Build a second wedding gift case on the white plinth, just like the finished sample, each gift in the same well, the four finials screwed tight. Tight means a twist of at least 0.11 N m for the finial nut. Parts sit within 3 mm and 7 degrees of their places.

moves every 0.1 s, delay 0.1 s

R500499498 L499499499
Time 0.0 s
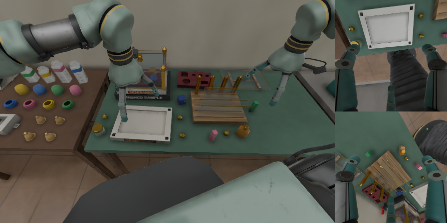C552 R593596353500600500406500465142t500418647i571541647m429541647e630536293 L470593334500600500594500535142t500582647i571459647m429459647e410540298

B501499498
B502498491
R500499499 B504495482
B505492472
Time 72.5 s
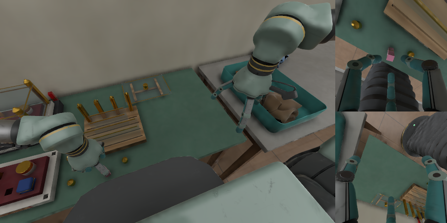C551 R555593327500600500406500466142t500418647i571541647m429541647e620521303 L437634294500600500511500599050t500533646i528484646m471484646e374552274

hold
L499500499
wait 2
L499506499500501500500
L499512499500502500500
L500522499500503500500
L500528499
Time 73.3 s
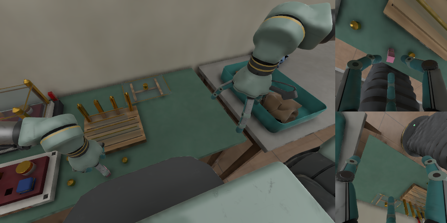C551 R555593327500600500406500466142t500418647i571541647m429541647e620521303 L437636294500600500512500599050t500533646i528484646m471484646e374553274

L500527499
L500521499
L500512499
hold
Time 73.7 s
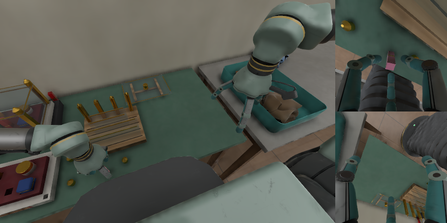C552 R555593327500600500406500466142t500418647i571541647m429541647e620521303 L437644294500600500514500599050t500533646i528484646m471484646e375558275

hold
Lt500497500i497501500m503502500
L500500499t500489500i490505500m510506500
Lt500489500
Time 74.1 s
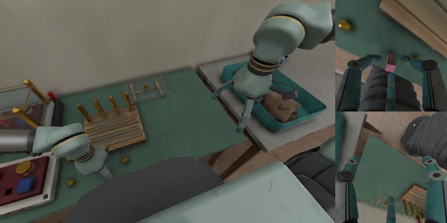C551 R555593327500600500406500466142t500418647i571541647m429541647e620521303 L437645294500600500514500599048t500532646i527484646m472484646e375560275

Lt500489500i490506500m510506500
Lt500489500i490506500m511506500
Lt500498499i498502499m503502499
Lt500495498i493504497m508504497
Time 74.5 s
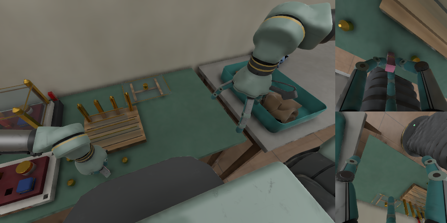C551 R555593327500600500406500466142t500418647i571541647m429541647e620521303 L437645294500600500514500599022t500519647i516490647m484491647e375560275

Lt500492495i489507493m511507493
L500498499t500489496i487507494m513507493
L500493499t500490496
L500486499i489506494m511507494
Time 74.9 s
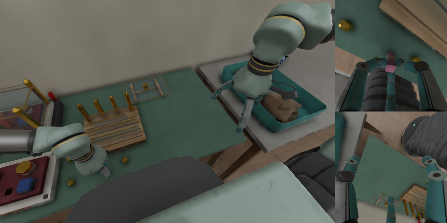C551 R555593327500600500406500466142t500418647i571541647m429541647e620521303 L437645294500600500514500599019t500518646i515491645m485491646e375560275

L500480499i489507494e498482500
L500477499e499481500
L500482499
hold
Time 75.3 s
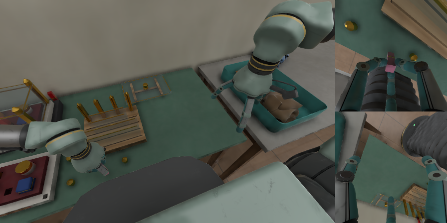C551 R555593327500600500406500466142t500418647i571541647m429541647e620521303 L437639294500600500514500599019t500518646i515491646m485491646e374555275

hold
hold
hold
L492497497500501500500
L482495494500502500500
